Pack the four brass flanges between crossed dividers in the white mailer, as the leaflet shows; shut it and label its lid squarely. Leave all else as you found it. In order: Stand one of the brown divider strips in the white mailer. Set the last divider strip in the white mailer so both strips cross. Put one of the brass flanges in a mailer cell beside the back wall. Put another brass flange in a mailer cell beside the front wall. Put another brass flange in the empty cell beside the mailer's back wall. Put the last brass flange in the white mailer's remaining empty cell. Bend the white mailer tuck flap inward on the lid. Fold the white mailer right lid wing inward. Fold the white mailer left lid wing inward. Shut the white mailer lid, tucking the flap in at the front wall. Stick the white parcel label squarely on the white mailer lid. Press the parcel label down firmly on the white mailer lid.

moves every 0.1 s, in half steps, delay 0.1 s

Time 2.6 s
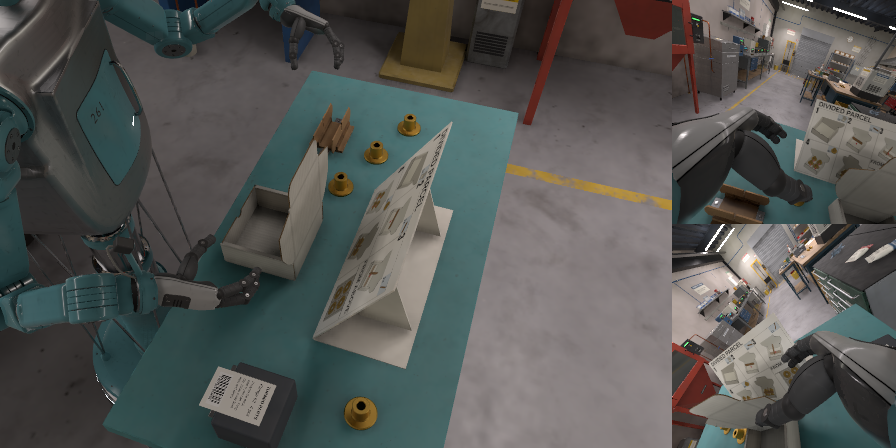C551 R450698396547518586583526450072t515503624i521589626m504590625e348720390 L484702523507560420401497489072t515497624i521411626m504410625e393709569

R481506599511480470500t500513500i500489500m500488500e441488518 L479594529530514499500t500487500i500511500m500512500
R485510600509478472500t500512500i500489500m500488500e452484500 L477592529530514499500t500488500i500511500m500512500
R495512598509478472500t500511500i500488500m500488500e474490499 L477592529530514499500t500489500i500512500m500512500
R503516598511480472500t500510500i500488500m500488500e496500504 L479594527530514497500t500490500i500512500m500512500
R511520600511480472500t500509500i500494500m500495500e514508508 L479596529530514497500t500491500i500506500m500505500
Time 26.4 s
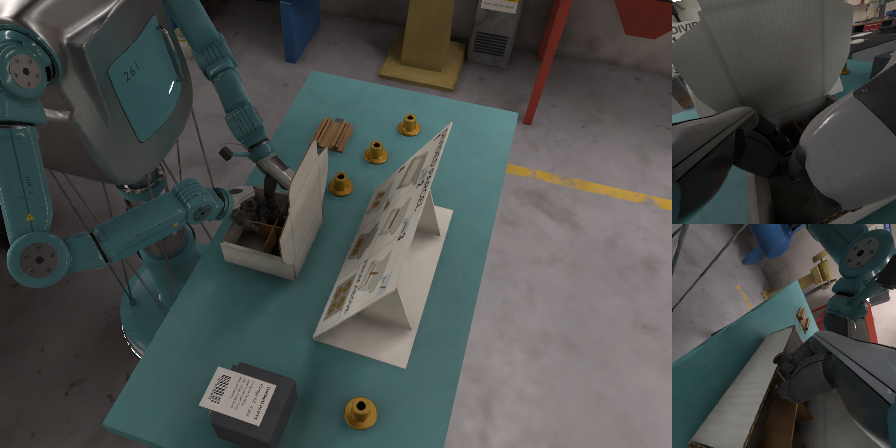C551 R450755454535593492537495593004t515536625i522553626m505557625e370699394 L463755459488588453406504533005t515463624i522443625m504443626e421719559

Rt500498499 Li500497500
R500500500i500502499 Lt500502500
R500490500m499501500 L500490500t500502500
R500470500 L500472500e512496502
R500456498m499502501 L500458500t500502500
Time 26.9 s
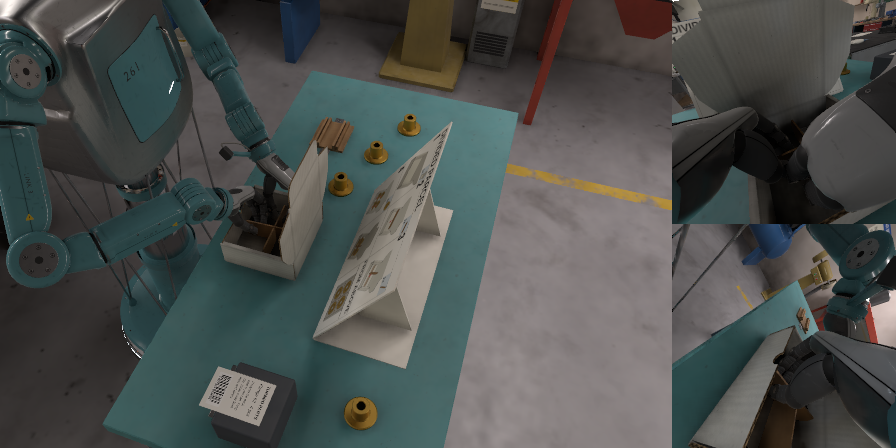C551 R450753454535593492537494593013t515533624i522561625m504560625e370699393 L463753460488588453406504533013t515467624i521439625m504439625e422719559

R500452496 L500452502
R491452478 L502446514
R476454451 L505438534
R466454431m501499499 L508432550t500499500
R464454425 L508430558e525488545
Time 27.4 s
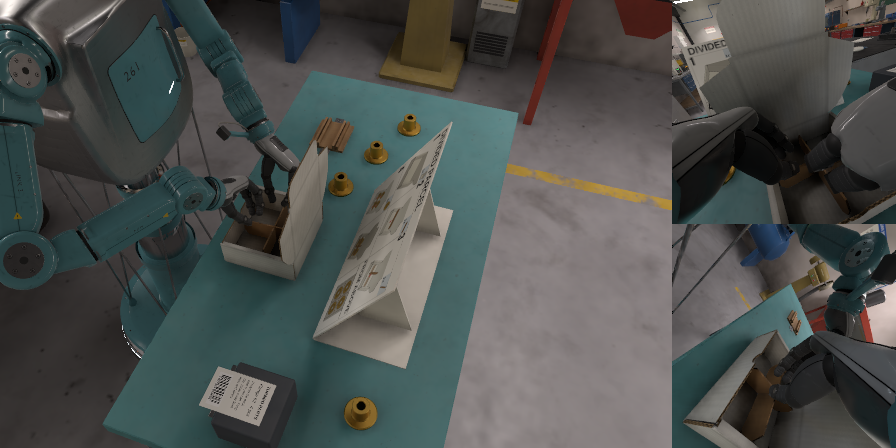C551 R448742449535593492537495593013t515533624i522561625m504562626e367692387 L464740463488588453406504533014t515468624i521439625m504439625e425718562

R464454425 L506446548
R464456425 L505474524
R472466439
R487484470
R498496494
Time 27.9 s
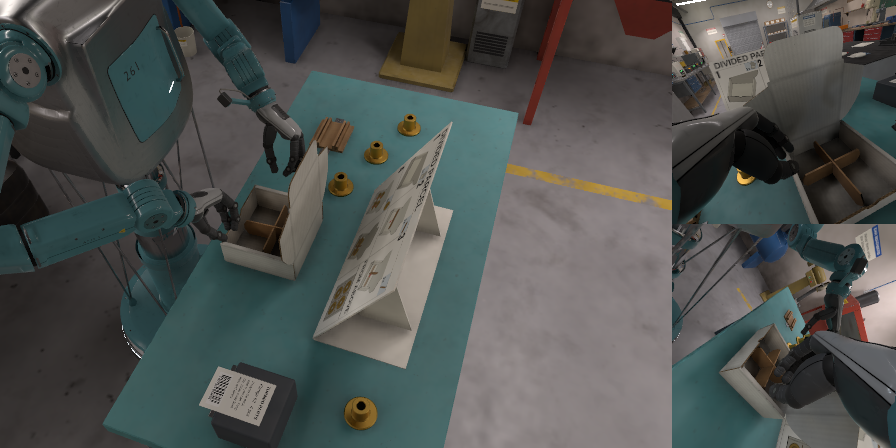C551 R438730429535593492537494593013t515533624i522561625m505561625e354670377 L465730472488588453406504533013t515467624i521439625m504439625e429716569

R502500500
hold
hold
hold
Lt500501501i500498501
Lt500510502i499487503m500507494
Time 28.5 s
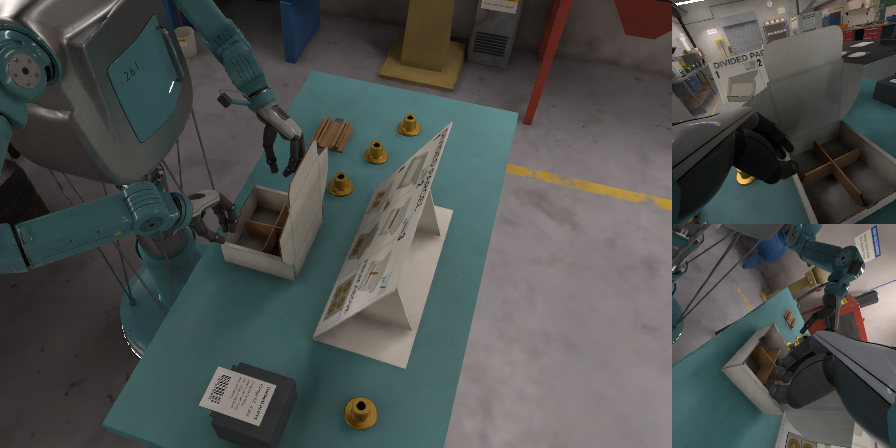C551 R438730429535593492537495593013t515533624i522561625m505561625e354670377 L465730472488588453406504533013t515467624i521439625m504439625e429716569

Lt500526502i497472502m501518476
Lt500538500i496463499m502516461
Lt501533498i495468496m502509462
Lt500523496m501500473
Lt500511497i498492497m500500487
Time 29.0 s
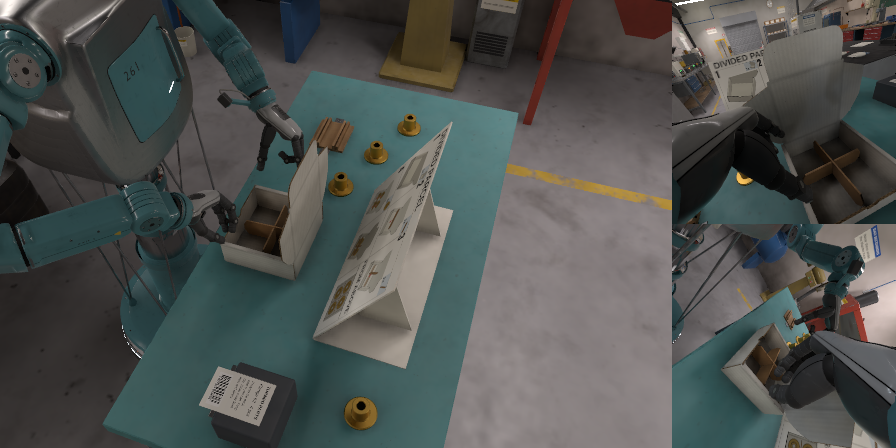C551 R438730429535593492537495593013t515533624i522561625m505561625e354670377 L465730472488588453406504533065t515507625i516397625m506456581e429716569

Lm500500493
hold
hold
Rt500498501i499504501m500499500
Rt500487503i499517503m500490491
Rt500472502i497530502m501482473
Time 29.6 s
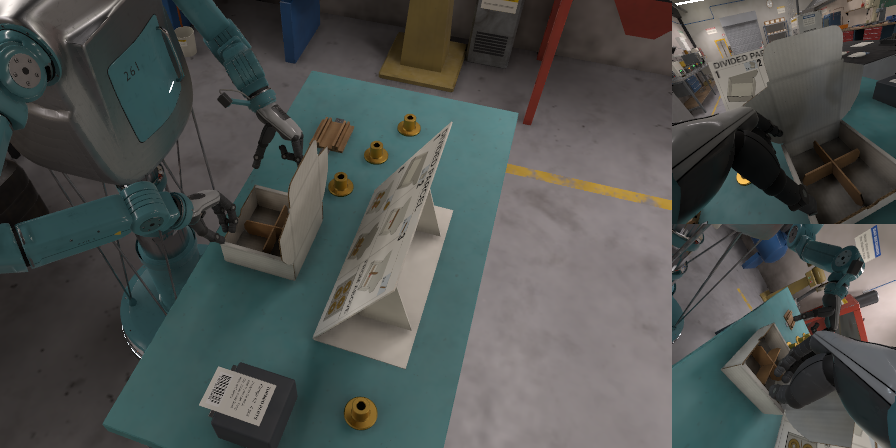C551 R438730429535593492537495593015t515532624i521562626m505560625e354670377 L465730472488588453406504533070t515512623i516398625m506456574e429716569

Rt501465500i496535499m501485463
Rt501466496i495530495m501494464
Rt500478496m501499478
Rm501499489
Rm500499494
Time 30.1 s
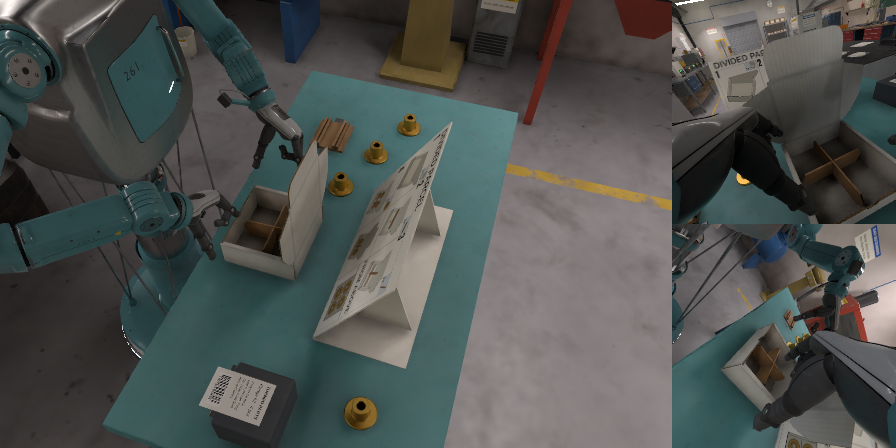C551 R438730429535593492537495593069t515490624i516604624m506544580e354670377 L465730472488588453406504533070t515512623i516398625m506456574e429716569

Rm500500495
Rm500501497
hold
R500500502t500505501i499496501 Lt500496501i499500500
R517504527500502500500t500512501i499486502 L519504525506502498500t500488501i499506500
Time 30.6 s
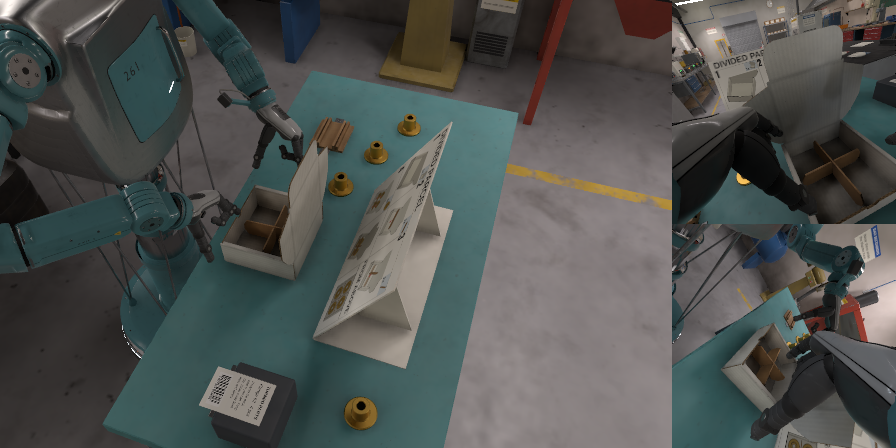C551 R438730429535593492537495593071t515489623i515605623m506544574e354670377 L465730472488588453406504533069t515511623i516399625m506456574e429716569

R540512561500504500500t500516501i500481502 L548510558514504494500t500483501i499511500
R555516582500504502500t500514501i500484501 L568514578520504491500t500486501i500511500
R559516588498506502500t500513500i500488500 L571514584520504491500t500487500i500510500
R555516588498506500500t500513500i500489500 L569512584520506491500t500487500i500512500
R555514588498506500500t500503500i500498500 L567512582522506491500i500511500
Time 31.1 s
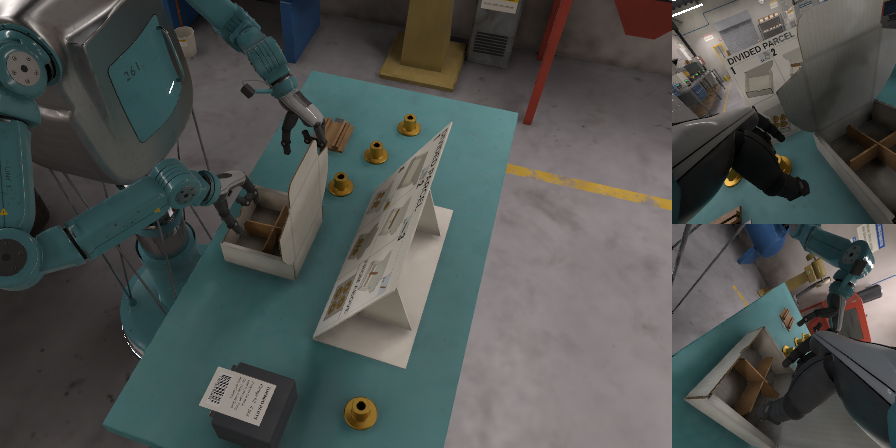C551 R451734449533594490541496591038t515510624i515582625m506544574e371691387 L481733492493595469408505538040t515490624i515414626m506456574e436710582

R557514588498506500500t500499500i500499500 L569512582522506491500t500496500i500504500
R557514588498506500500t500503500i500497500 L569516582522504493500t500497500i500504500e526464547
R557516588498506500500t500503500i500496500 L569516582522504491500i500504500
R555516588t500504500 L567514582520506491500t500502500i500501500
R555516586500504500500t500501500 L567514582520506491500t500499500i500502500
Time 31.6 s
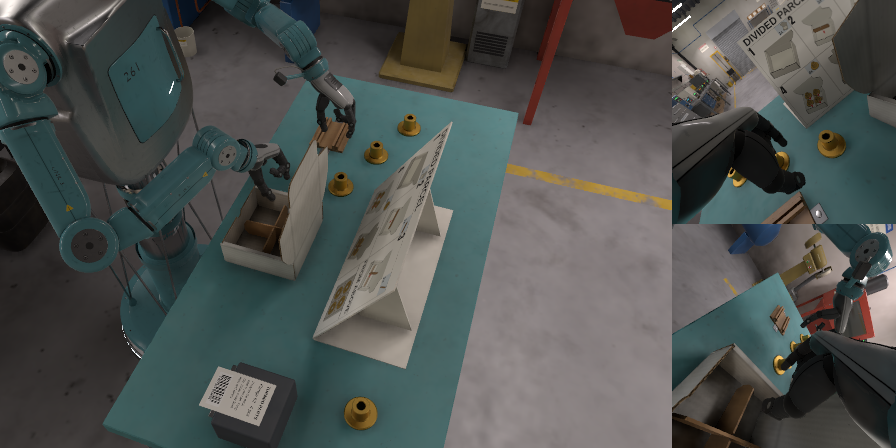C551 R466738472532594487545497589032t515513624i515578625m506544574e392704407 L500737514500599489410505543030t515484624i515423626m506456574e441701593

R557514586500506500500t501507499i501493499m500500499 L567514582520504491500i500500499
R557516588498506500500t500502500i500499500m499500500 L567514582522504491500i500501500
R557516588498506500500i500501500m499500500 L569514582522506491500
R555516588498506500500t500499500m500500501 L569516582522506491500i500499500
R555516586500506500500 L567516582520504491500
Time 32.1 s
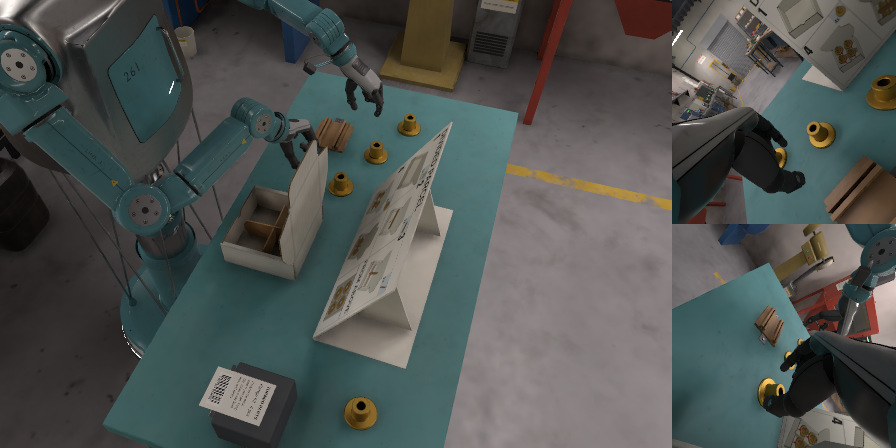C551 R482742495530594483550499586029t515516624i515577625m506544574e407706431 L518741537508599508413503549029t515484624i515423625m506456574e445694599

R555516586500504500500e549476590 L567516582520504491500
R555516586500504500500e557456582 L567514580522506489500
R542510561e544458555 L567514582522506489500
R519504525500502498500e519480523 L567516582520504491500
L546510558514504492500
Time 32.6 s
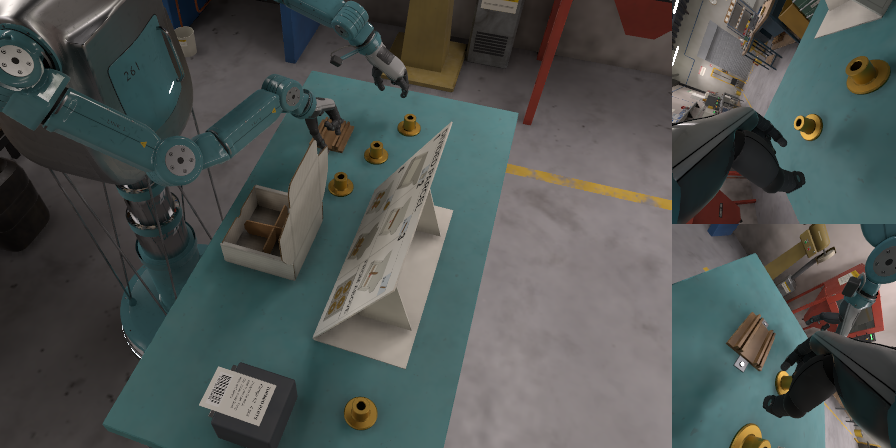C551 R493745513529594481553500585029t515516624i515577625m506544575e418698448 L537745560517595526415500553030t515484624i515422625m506456574e449689599

L519504523508502496500
hold
hold
hold
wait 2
L498500498
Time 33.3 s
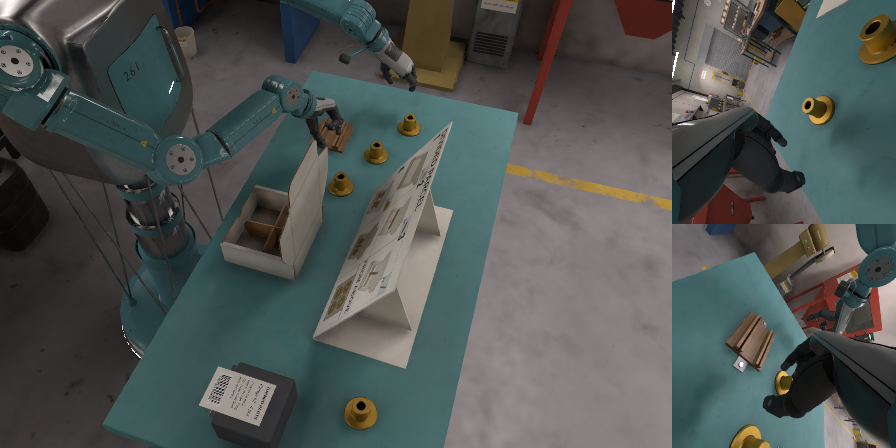C551 R493745512529594482553500585029t515516624i515577625m506544575e418698448 L539746563518594530415500553030t515484624i515422625m506456574e449688599

hold
hold
hold
B503494500
B509482500
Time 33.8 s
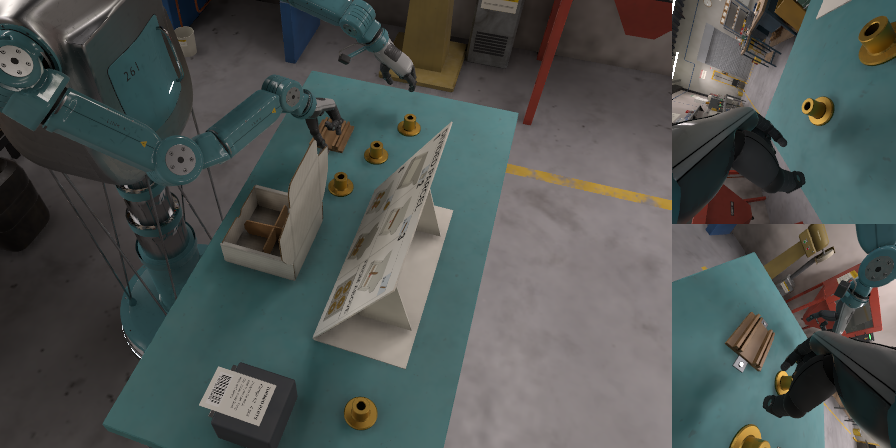C551 R493745512529594482553500585029t515516624i515577625m506544575e418698448 L539746562518594529415500553030t515484624i515422625m506456574e449688599

B517469501
B521461501
B521461500
L500500500 B517469500
B510483500
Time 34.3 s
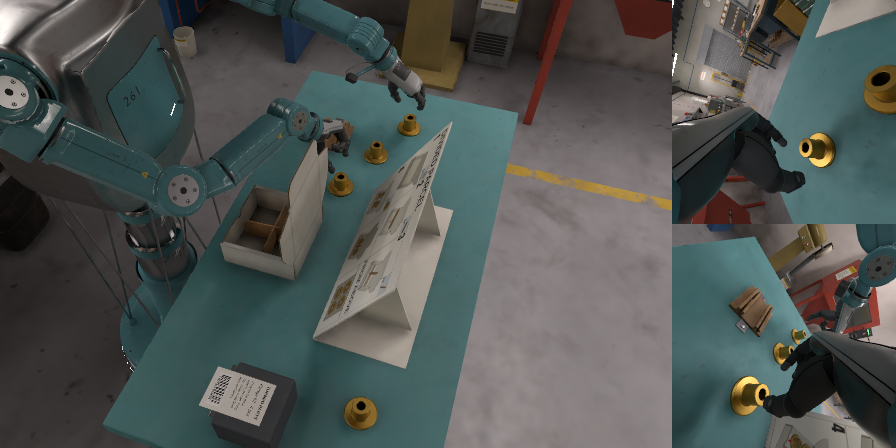C551 R497745490529594482553500585029t515516624i515577625m506544575e423698426 L543746540518594530415500553030t515484624i515422625m506456574e454688577

hold
hold
hold
hold
hold
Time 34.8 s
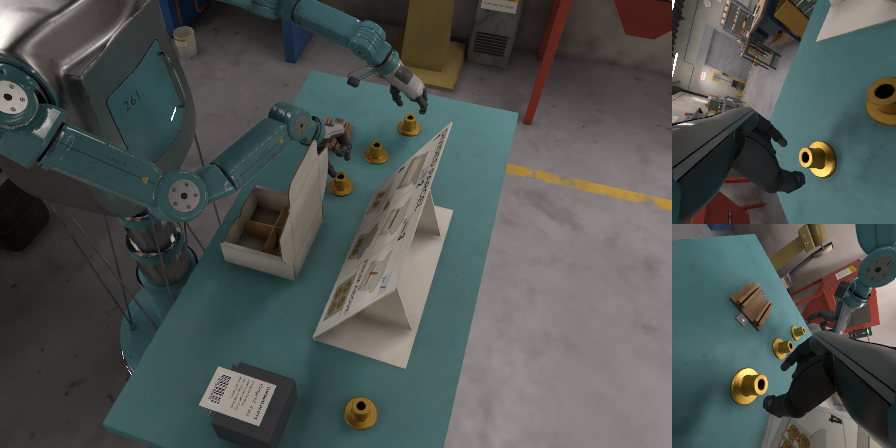C551 R497745490529594482553500585029t515516624i515577625m506544575e423698425 L544746540518594530415500553030t515484624i515422625m506456574e454688576

hold
hold
R500524500e504496496
R498548498e508490496
R500552496e508490498
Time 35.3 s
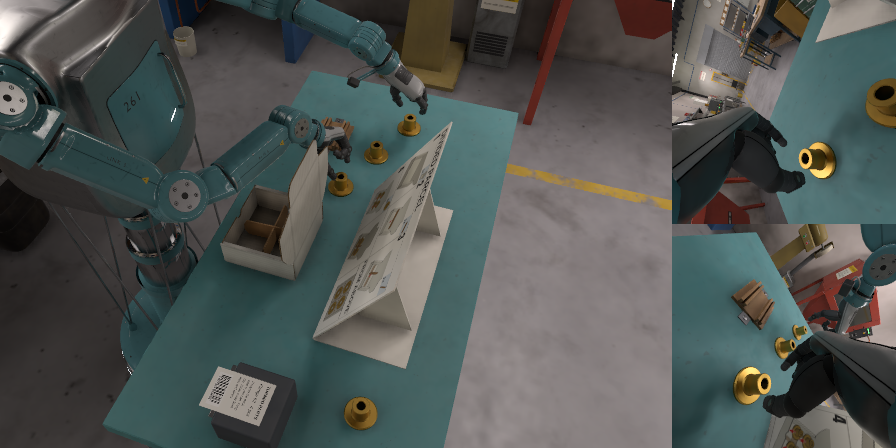C551 R497750489529594482553500585029t515516624i515577625m506544575e424697424 L544746540518594530415500553030t515484624i515422625m506456574e454688576

R500540500e508492500
R500522500e506496500
hold
R500500500
Rt500503500i500497500
Rt500505500i500495500
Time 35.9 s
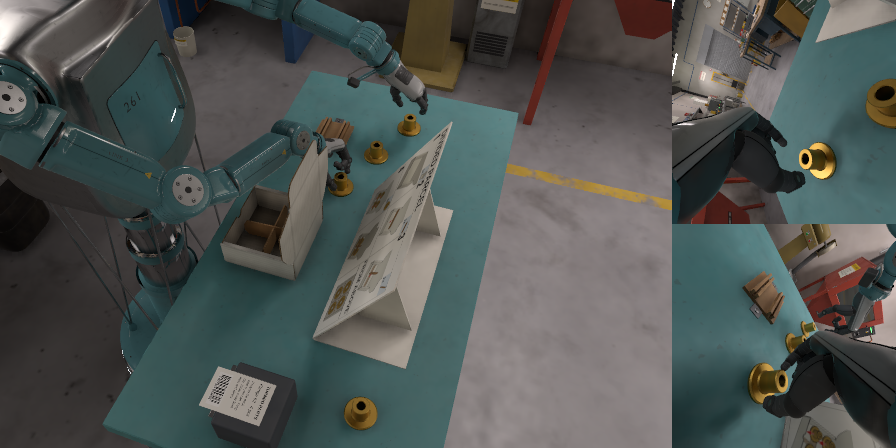C551 R497756489529594482553500585029t515516624i515577625m506544575e425696425 L544746540518594530415500553030t515484624i515422625m506456574e454689576

hold
Rt500504500i500495500
Rt500503500i500495500
Rt500503500
Rt500503500i500495500
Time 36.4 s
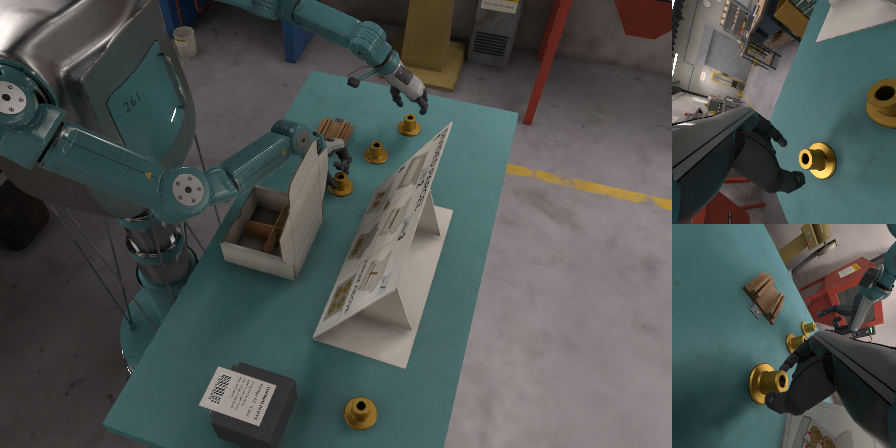C551 R497756489529594482553500585020t515522624i515570625m506544575e425696425 L544746540518594530415500553030t515484624i515422625m506456574e454689576

Rt500503500i500495500
Rt500503500i499500500
Rt500504500i500501500
Rt500502500i500495499m500500499
Rt500507498i501488497m500500497
Rt500512497i502482496
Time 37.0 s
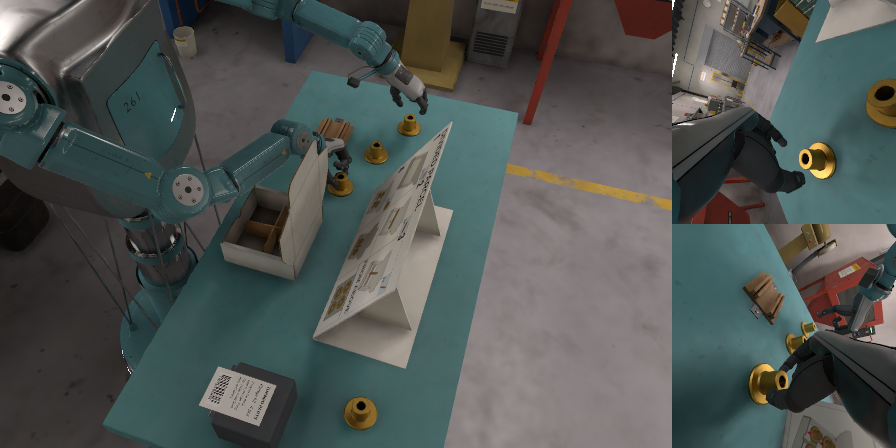C551 R497756489529594482553500585015t515525624i515568625m506544574e425696425 L544746540518594530415500553030t515484624i515422625m506456574e454689576

Rt501514496i503483495m500500497
R500494498t501515496m500500497
R500464498m500500497e515478482
R500432500t501516496m500500497e531456469 L502500498498500500500
R500414502m500500497e537442465
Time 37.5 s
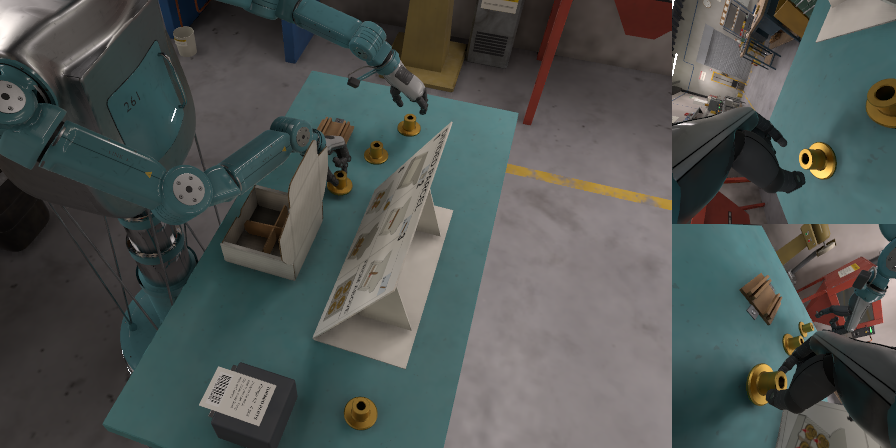C551 R497751489529594482553500585015t516525624i516566625m506544569e426694423 L544746540518594529415500553030t515484624i515422625m506456574e454688576

R494416500500502502500e531448469
R474430493500508502500i501485496m500500497e513472468 L500498500
R450452484500518500500e495498462
R429474470500526500500m500500497
R419492455500534500500
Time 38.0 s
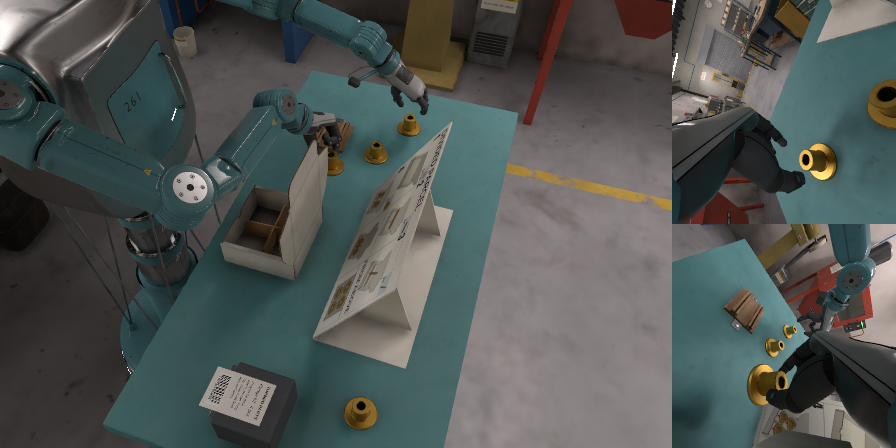C551 R488734486527594479562500578014t516525624i515566626m506544565e429687411 L544746540518594529415500553030t515484624i515422625m506456574e454689576

R428500436500536500500
R445500418500538500500m500501498
R461500403500538502500
R469502395498538502500e460506435
R472502391498536500500e458502435
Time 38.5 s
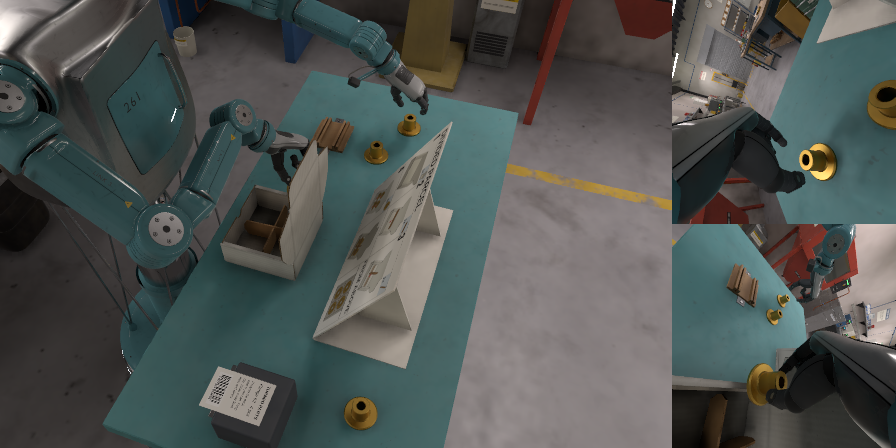C551 R474734463518594471585500553015t516525624i515566626m506545562e419693395 L544746540518594529415500553030t515484624i515422625m506456574e454688576

R471500393498536500500e454502436
R472502391500538502500e452500440
R475500399500536500500e456496447
R484500435498522500500
hold
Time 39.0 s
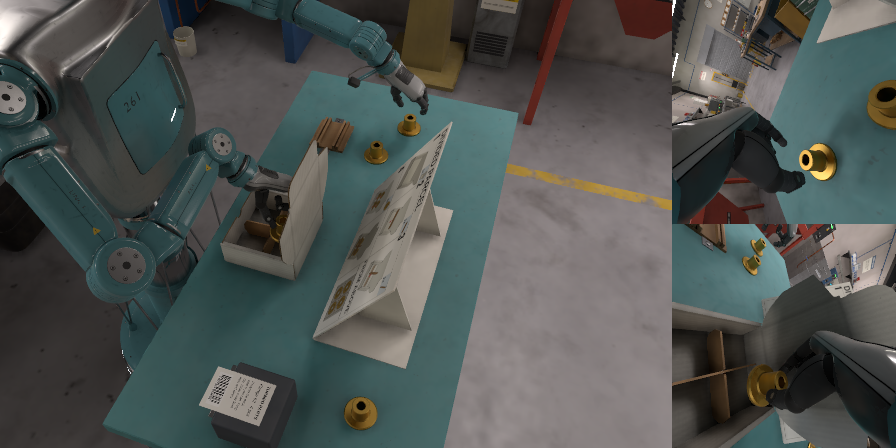C551 R467735438509594468597499526015t516525624i515566626m506545562e407693381 L544746539518594529415500553030t515484624i515422625m506456574e454689576

hold
hold
hold
hold
hold
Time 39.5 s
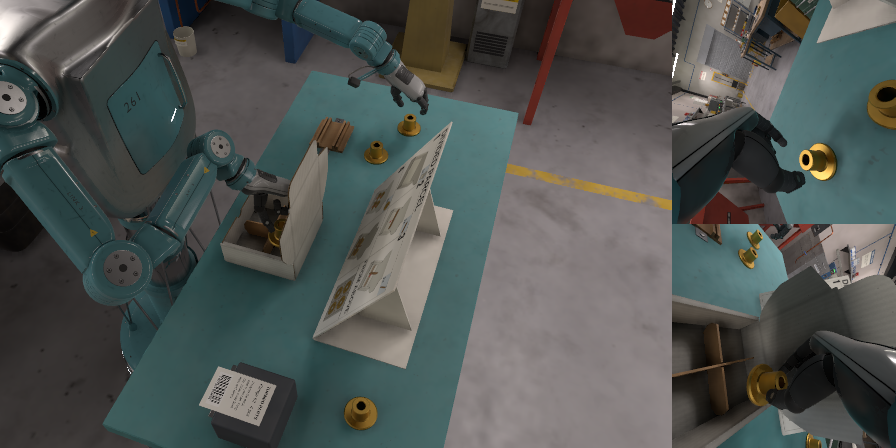C551 R467735438509594467597500526015t516525624i515566626m506545562e408693381 L544746540518594529415500553030t515484624i515422625m506456574e454689576

L500500502
hold
hold
hold
R500516502 L500524502
R502536504 L498546504
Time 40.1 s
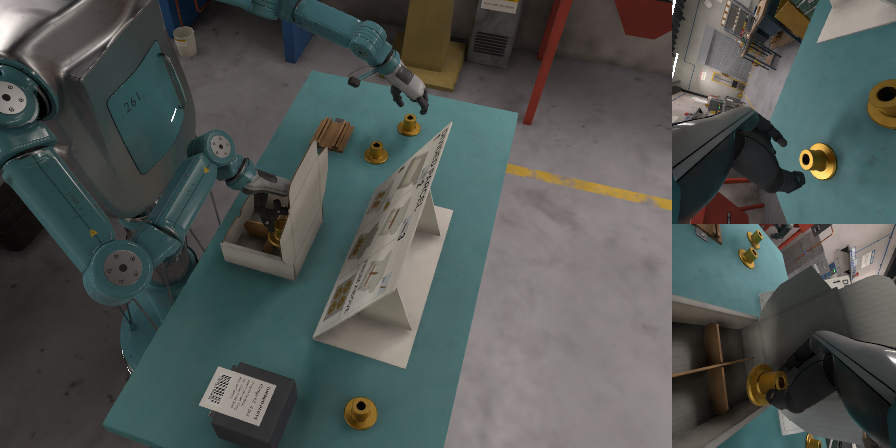C551 R467736438509594467597500526015t516525624i515566626m506545562e407693381 L544747540518594529415500553030t515484624i515422625m506456574e454689575

R500554504 L498550502
R500560502 L500538500
R500560500 L500522500
R500554500
R498542502
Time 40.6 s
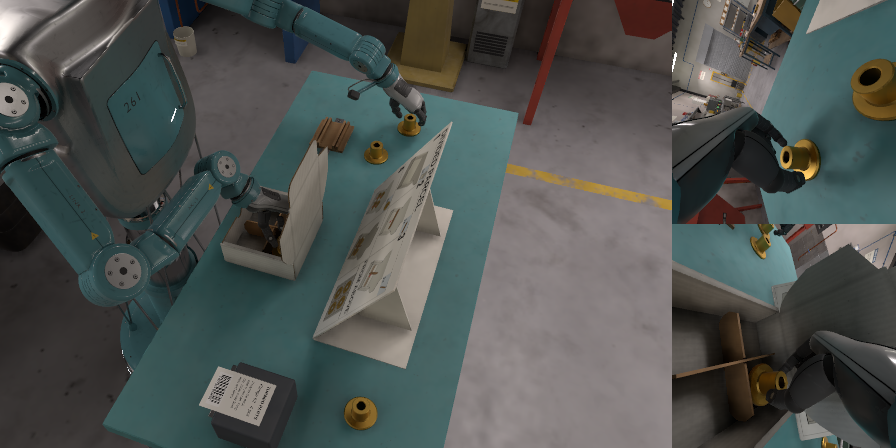C551 R467751438509594467597500526015t516525624i515566626m506545562e404698384 L544756540518594529415500553030t515484624i515422625m506456574e453692573

R498528502
R500512500e502498500
R500502500
hold
R500502500t500512497i502488497 Lt500497500i500502500
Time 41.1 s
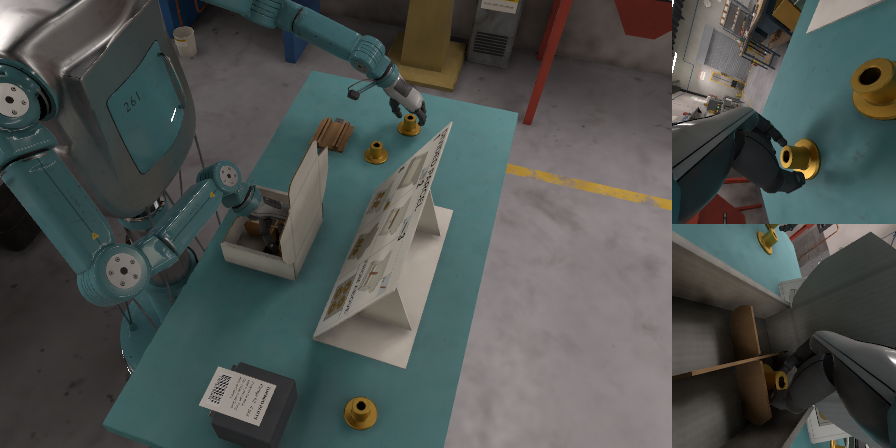C551 R467755438509594467597500526015t516525624i515566626m506545562e403699384 L544756540518594529415500553029t515483624i515423625m506456574e453692573

Rt500504499i501496499 Lt500495500i500504500
Rt500499500i500501500 Li500504500
Rt500499500i500501500 Lt500496500i500504500
Rt500498500i500502500 Lt500496500i500504500
Rt500498500i500502500 Lt500496500i500504500
Rt500497500i500504500 Lt500496500i500504500
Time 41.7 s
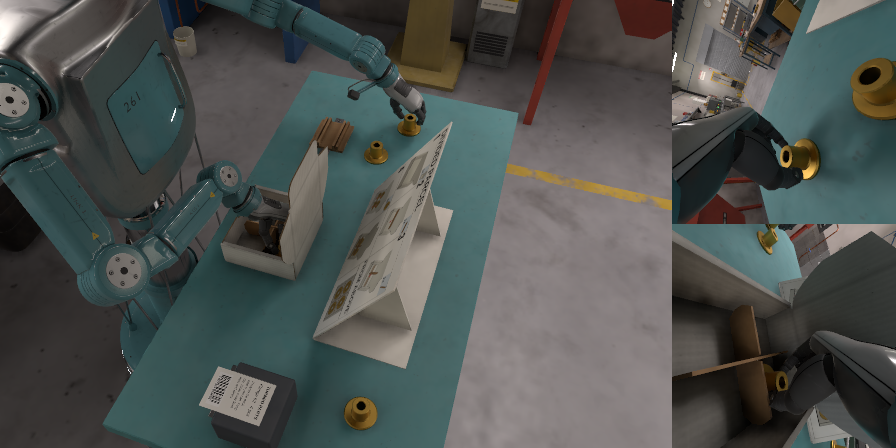C551 R467755438509594467597500526019t515523624i515568626m506545562e403699384 L544756540518594529415500553021t515478624i515428625m506456574e453692573

Rm500500501 Lt500496500i500504500
Rt500499500i500503500m500499505 Lt500496500i500504500
Rm500498507 Lt499500500i500499500
Rm500498508 Lt500495499i501505499m500500499
Rm500500506 Lt501489497i502511497m500500497
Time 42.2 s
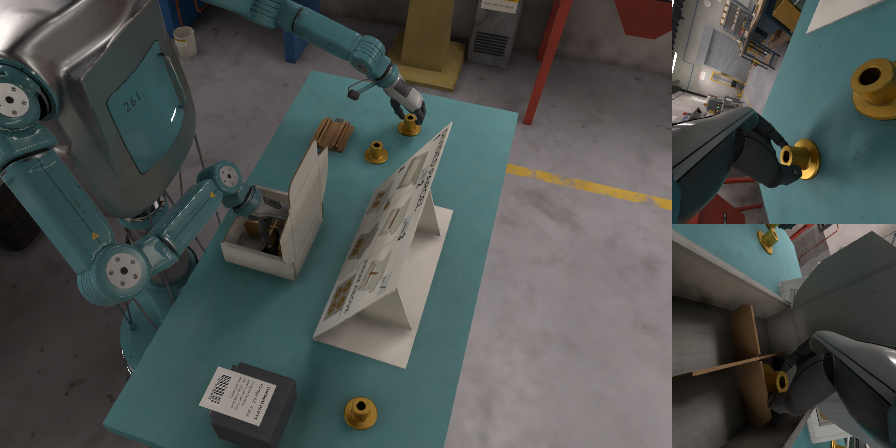C551 R467755438509594467597500526022t515521624i515573626m506543569e403699384 L544755540518594529415500553017t515475625i515430625m506456574e453692573

R500496500m500501505 L500494500t501484496i502515496
R500478500m500500502 L500466500m500500497
R500456498m500500502 L500434500t501485496i501515496m500500497
R500428500 L500416498m500500497
R500416500 L500420498m500500497
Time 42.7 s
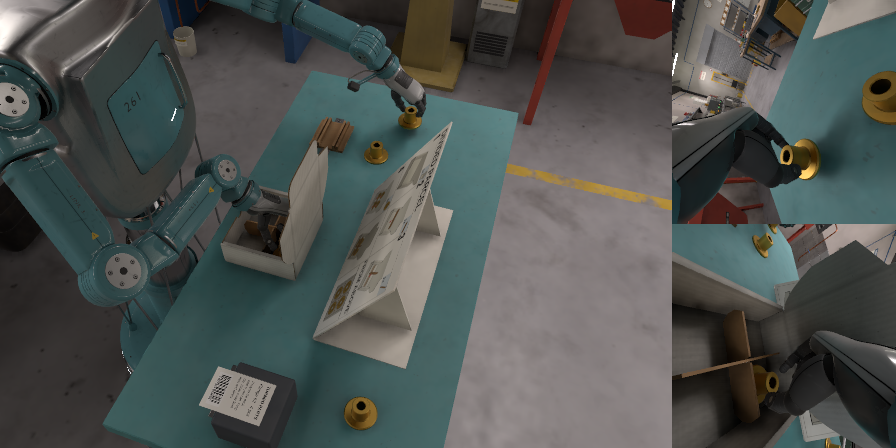C551 R467746438509594467597500526022t515521624i515573626m506543574e405697383 L544745540518594529415500553014t516473624i515432625m506456569e454688577

R498442500 L502448498m500500497e511462520
R500478500 L500480500e515456519
Lm500500497e516458515
R500500500 Le516460511
Le516460509
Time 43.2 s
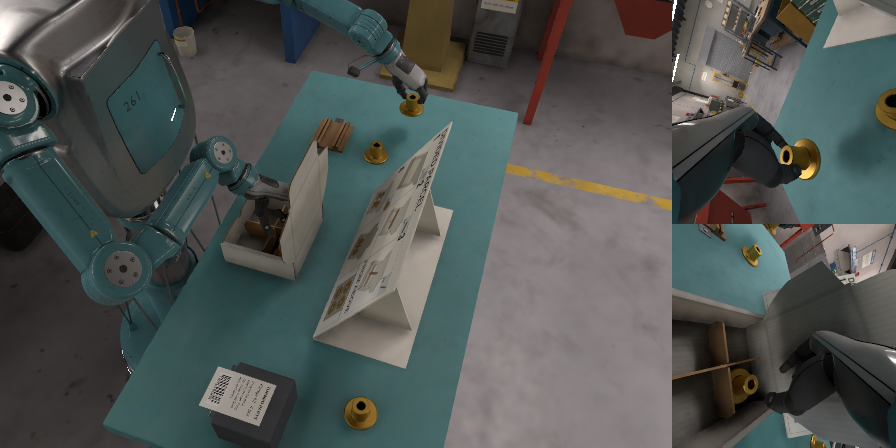C551 R467739438509594467597500526022t515521624i515573626m506543574e406694382 L544738540518594529415500553014t516473624i515432625m506456565e456680580

Lm500499498e516460507
Le516462505
Le514462502
Le514462498
Le514462496
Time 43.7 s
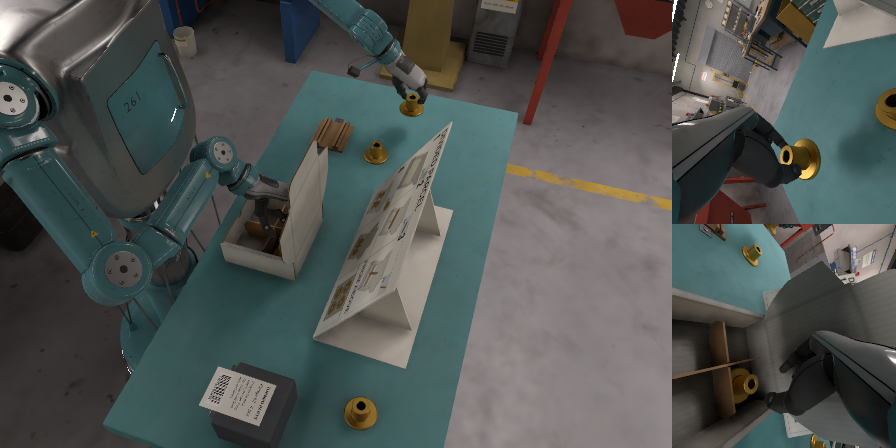C551 R467739438509594467597500526022t515521624i515573626m506543574e406694382 L544738540518594529415500553014t516473624i515432625m506455563e461668582

Le514466494
Le516464493
Le516462491
Le514464488
R494498494502502500500t500497500i500503500 L496492496500498500500e512466488
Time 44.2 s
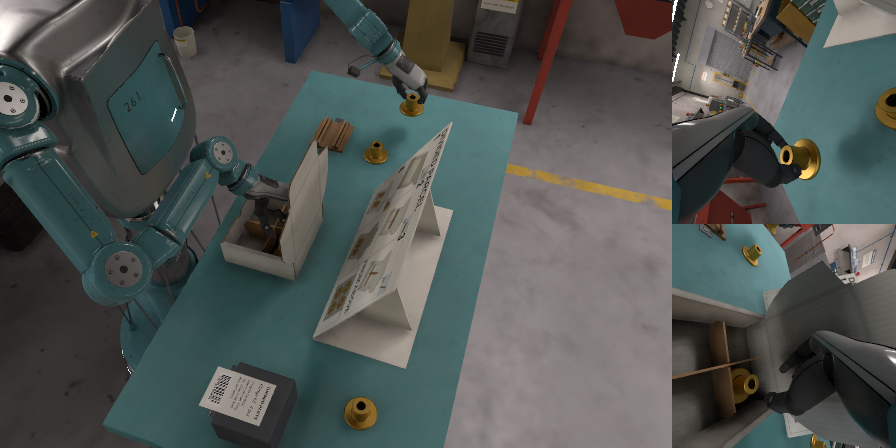C551 R467739438509594467597500526022t515521624i515573626m506543574e406695382 L544738540518594529415500553014t516473624i515432625m506455563e464661580

R473500467508514496500t500495500i500504500 L482478485500494500500e504470500
R452500438516526493500t500496500e436496446 L461468473500490502500
R440500424518532489500e416490437 L437474454500482502500
R440500424518532489500e412486443 L422488439500476500500
R452502426518532491500e416480449 L416498435500474500500
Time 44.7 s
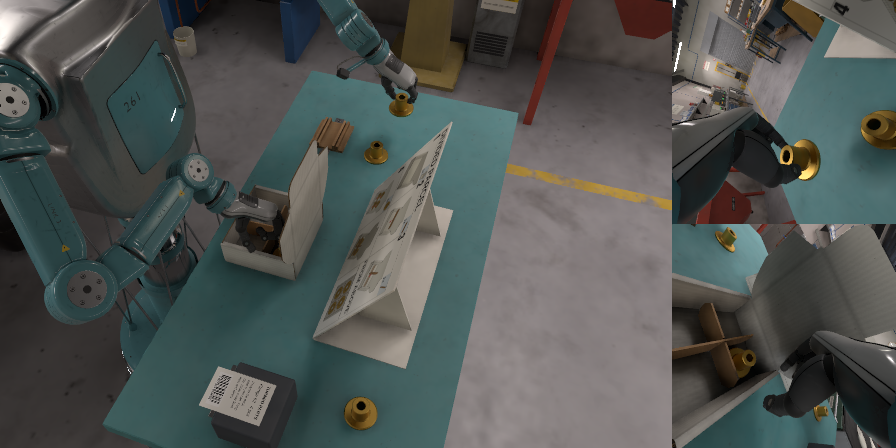C551 R457739426510597476599492507028t515517624i515577626m506543574e395694373 L534734533515594530410500544014t516473624i515432625m506455563e464654581

R466502427518532491500e425474456 L416498435502474500500
R484502425518532491500 L416498435502474500500
R502504426518532489500 L414500435500474500500
R522506427518532489500 L414498435500474500500
R538506427518532491500 L414498435500474502500
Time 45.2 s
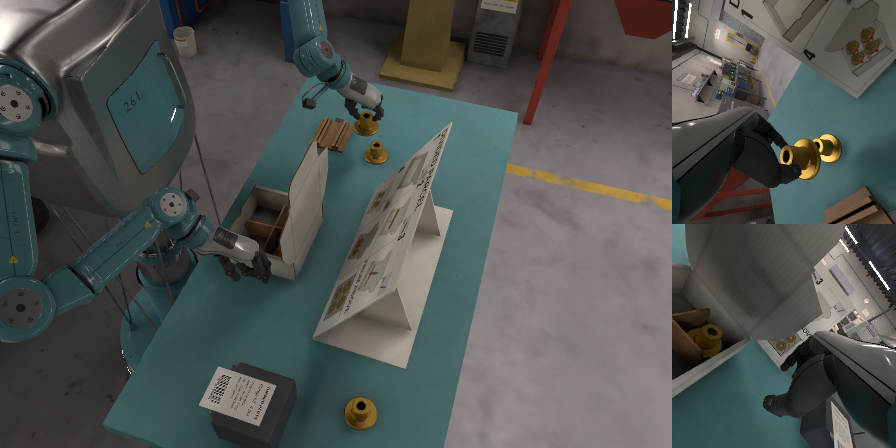C551 R454740405514599491595484473028t515517624i515577626m506543574e375686361 L509734515507594533402501519014t516473624i515432625m506455563e469659570

R552506428518532491500 L414500435500474502500e522520427
R558508430518532489500 L416500435502474502500e519524419
R560508430518532489500 L416498435502474500500e513530414
R558508430518532489500 L414498435500474500500e509526410
R558508430518532489500 L416500433500474502500e507510398
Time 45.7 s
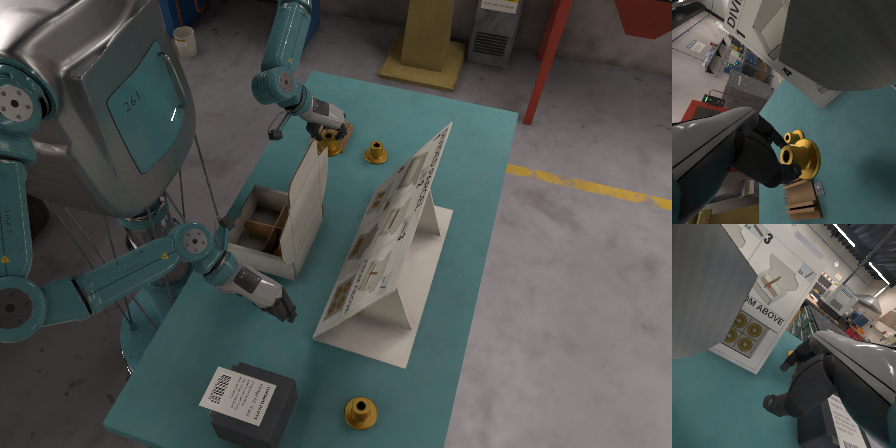C551 R467741388521598502583483446028t515517624i515577626m506543574e375685361 L489734499500594534400501498014t516473624i515432625m506455563e473665554

R560506428518532489500 L418500431502474502500e504492386
R560506428518532489500 L424500428502474500500e496480378
R558508430518532489500 L428500424500474500500e486476377
R558508430518532489500 L430500422500474500500e474490385
R558508432518532489500 L433500418500474500500t499485496e463518401
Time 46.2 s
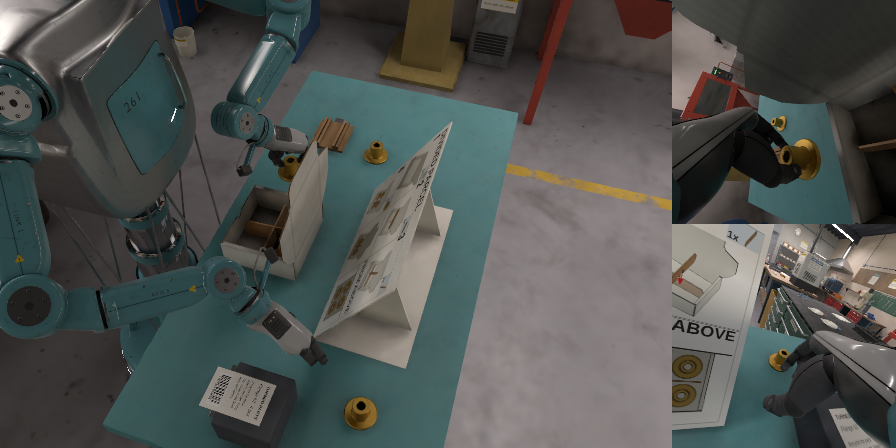C551 R485744368534593512559488420028t515517624i515577626m506543574e384689365 L466734478491594533404501472014t516473624i515432625m506455563e471663518

R558508432518532489500 L433500418500474502500e453534410
R558508430518532491500 L440500424500478502500e453522418
R560506430518532491500 L463500455500488500500e470504449
R554506438514530490500 L489500484
R533504465508518494500 L502498500
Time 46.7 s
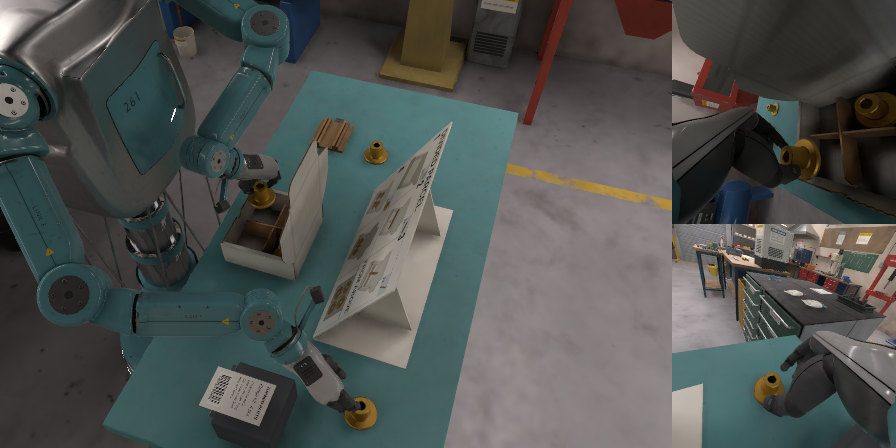C551 R501745350546587516533500406028t515517624i515577626m506543574e399690372 L454735463486594532409500458014t514473624i515432625m506455563e462667502

L502498502498500500500
hold
hold
R500504500 L500500500
R504524504 L500516498
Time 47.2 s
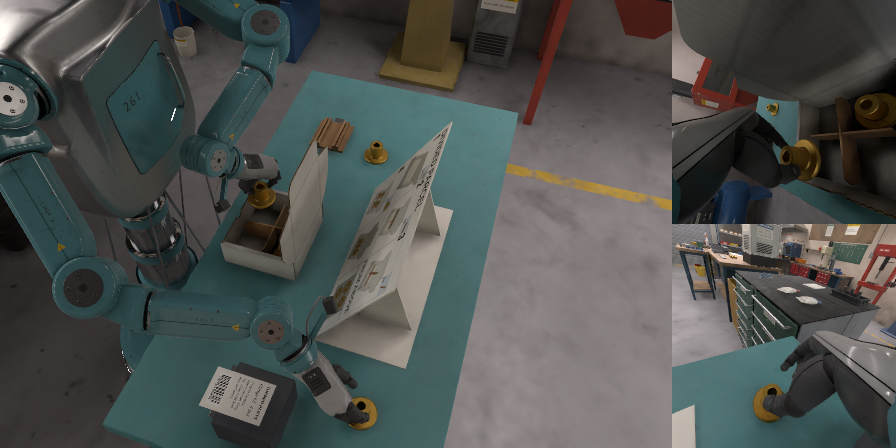C551 R502746349547587516531500405028t515517624i515577626m506543574e401690373 L454735463486594531409500458014t514473624i515432625m506455563e462667502

R506544506 L498534494e486536498
R504548506 L498550494t502485496e480554501
R500538502 L498560498e478560505
R498522500 L500560500e476556505
L500554500e478548505
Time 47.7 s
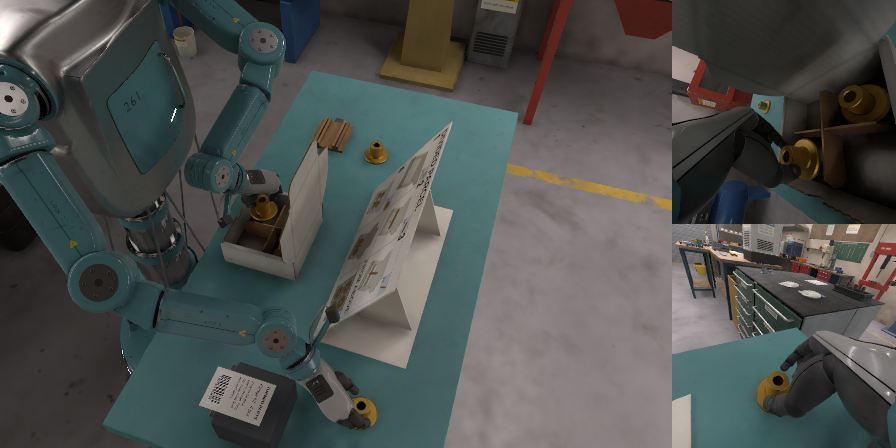C551 R503755349547587516531500405028t515517624i515577626m506543574e404692378 L454747463485594531409500458014t515473624i515432625m506455563e458677503

R500500500 L500540500e482534503
L498528500e486524502
L498514500
L500504500
hold
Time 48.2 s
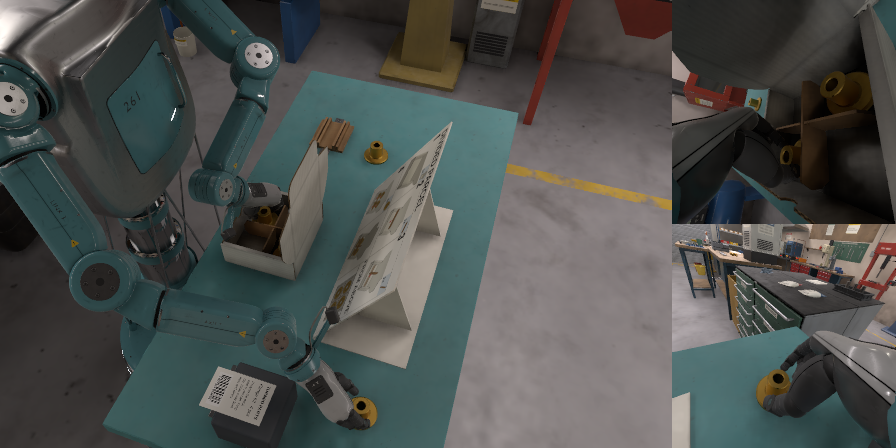C551 R503756349547587516531500405028t515517624i515577626m506543574e404693378 L454755463486594531409500458014t515473624i515432625m506455563e454686503

Rt500503500i500496500 L500500500t501489497i502511498
Rt500506500i500494500 Lt500496499i501504499
Lt500501500i500499500
Rt500504500i500494499 Lt500501500i500499500
Rt500504500i500494499 Lt500502500i500498500
Ri500494500 Lt500502500i500498500
Rt500503500i500501500 Lt500502500i500498500
